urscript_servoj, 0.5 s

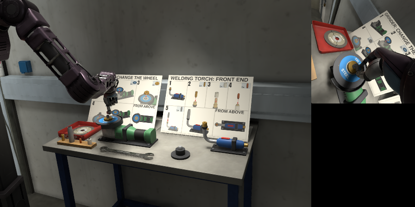R joints -12 35 7 99 46 -54 -17, 398 -328 145, 0 -1 -100, 97 24 0, 9, tips 13 24 104, 13 54 105, 6 38 52, -9 36 47, -18 35 43. Torso joints 939. Base. Camera -853 -672 550, 95 9 -29, 7 -99 -7
servoj([-0.2097, 0.6184, 0.1152, 1.7310, 0.8004, -0.9339, -0.3041])
rq_move(227)
set_thumb([0.013, 0.024, 0.104])
set_index([0.013, 0.054, 0.105])
set_middle([0.006, 0.038, 0.052])
set_ring([-0.009, 0.036, 0.047])
set_little([-0.018, 0.035, 0.043])
set_torso([0.939])
set_base([0.000, 0.000, 0.0000])

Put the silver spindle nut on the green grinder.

servoj([-0.1643, 0.6396, 0.0591, 1.6998, 0.8704, -0.9348, -0.3930])
rq_move(255)
set_thumb([0.014, 0.035, 0.101])
set_index([0.014, 0.043, 0.101])
set_base([0.000, 0.000, 0.0003])
